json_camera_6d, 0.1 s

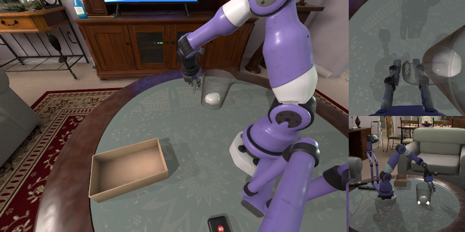R 96 -147 617, 27 31 91, 88 31 -37, 23. Camera 409, 0 -71 -71
{"arm": {"position": [0.096, -0.147, 0.617], "rotation": [0.396, -0.899, 0.188, 0.877, 0.310, -0.367], "gripper": 0.023}}

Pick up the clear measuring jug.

{"arm": {"position": [0.096, -0.147, 0.617], "rotation": [0.396, -0.899, 0.187, 0.877, 0.310, -0.366], "gripper": 0.002}}
